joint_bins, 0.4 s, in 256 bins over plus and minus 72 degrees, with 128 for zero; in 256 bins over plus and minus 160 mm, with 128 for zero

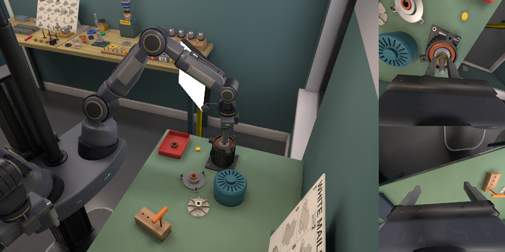R joints 2 -6 0 117 -22 70 5, 316 -290 1081, 0 0 -100, 0 100 0, 110. L joints 17 33 -7 80 -17 60 12, 497 427 971, 1 1 -100, -47 88 0, 26. Torso joints 546. Camera 841 -414 1751, -41 66 -63, 85 52 0

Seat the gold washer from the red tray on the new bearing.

128 128 128 128 128 128 128 255 129 129 128 129 128 126 128 0 128
